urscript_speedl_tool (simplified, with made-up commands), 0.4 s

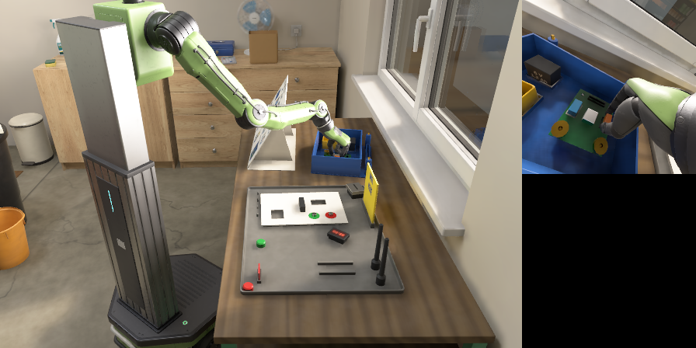R 285 768 1482, -4 99 11, 96 7 -27, 8, tips 15 30 124, 16 59 126, 7 45 63, -11 43 55. Base. Camera 825, -1 49 87, 100 2 0

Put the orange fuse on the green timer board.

speedl(in_tool([0.003, 0.000, 0.007, 0.01, 0.00, 0.00]), a=5)
rq_move(255)
set_thumb([0.000, 0.000, 0.000])
set_index([0.000, 0.000, 0.000])
set_middle([0.000, 0.000, 0.000])
set_ring([0.000, 0.000, 0.000])
set_base([0.000, 0.000, 0.000])
